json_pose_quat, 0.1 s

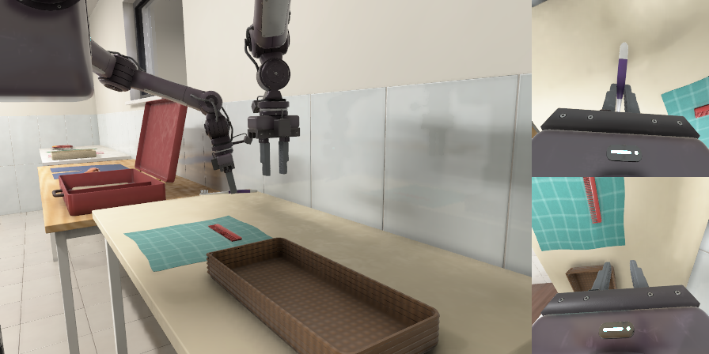R 501 -49 177, -1 0 -100, 100 1 -1, 34. L 573 333 62, 19 -8 -98, -40 -92 -1, 13. Base. Camera 55 -784 302, 49 86 -16, 86 -50 -3
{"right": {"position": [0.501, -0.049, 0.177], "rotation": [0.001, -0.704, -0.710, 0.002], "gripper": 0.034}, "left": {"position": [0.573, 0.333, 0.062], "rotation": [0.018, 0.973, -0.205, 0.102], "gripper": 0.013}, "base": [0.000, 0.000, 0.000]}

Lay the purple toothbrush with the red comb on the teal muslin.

{"left": {"position": [0.554, 0.299, 0.062], "rotation": [0.030, 0.955, -0.276, 0.102], "gripper": 0.000}}
